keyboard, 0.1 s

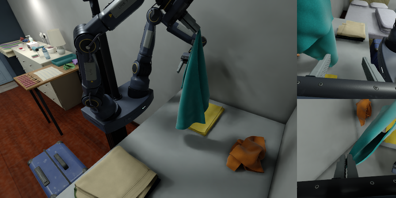R 166 148 646, 71 68 -19, -48 67 57, 3. L 177 420 833, -50 47 -73, -83 0 56, 70. Base. Camera 1600, -4 58 81, 100 8 0

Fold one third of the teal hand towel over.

R> z3
